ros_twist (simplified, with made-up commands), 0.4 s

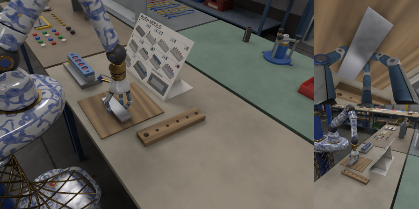R 392 -156 32, 0 -1 -100, 99 -17 1, 46, tips 0 -58 146, 16 10 147, -13 9 147. Base. Camera -96 -787 707, 58 50 -64, 68 -74 3

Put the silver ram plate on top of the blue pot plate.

twist: {linear: {x: 0.000, y: 0.000, z: 0.000}, angular: {x: 0.00, y: 0.00, z: 0.00}}
gripper: {position: 0.040}
thumb: {thumb_x: 0.000, thumb_y: 0.000, thumb_z: 0.000}
index: {index_x: 0.000, index_y: 0.000, index_z: 0.000}
middle: {middle_x: 0.010, middle_y: -0.006, middle_z: 0.001}
cmd_vel: {linear: {x: 0.000, y: 0.000}, angular: {z: 0.000}}
